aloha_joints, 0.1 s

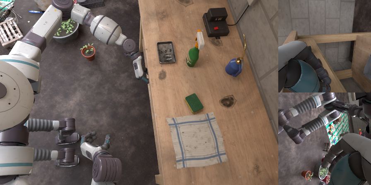R joints 99 62 -46 136 -50 80 66, 450 -104 268, 29 65 -70, -96 19 -21, 46, tips 21 25 153, 30 91 154, 6 91 154. L joints 106 73 -91 105 142 -25 -139, 760 294 34, 78 -23 -57, 28 96 0, 0, tips 21 -51 153, 30 -66 155, 6 -69 154. Torso joints 291. Camera 589 -283 1217, 6 38 -92, 99 -10 2
[1.848, 1.266, -1.585, 1.826, 2.476, -0.442, -2.435, 0.00, 0.021, -0.051, 0.153, 0.030, -0.066, 0.155, 0.006, -0.069, 0.154, 1.727, 1.087, -0.799, 2.371, -0.878, 1.395, 1.147, 0.39, 0.021, 0.025, 0.153, 0.030, 0.091, 0.154, 0.006, 0.091, 0.154, 0.291]

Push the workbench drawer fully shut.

[1.852, 1.260, -1.585, 1.813, 2.472, -0.435, -2.426, 0.00, 0.022, -0.055, 0.152, 0.029, -0.062, 0.153, 0.006, -0.067, 0.154, 1.726, 1.086, -0.801, 2.368, -0.879, 1.396, 1.146, 0.39, 0.021, 0.025, 0.153, 0.030, 0.092, 0.154, 0.006, 0.091, 0.154, 0.291]
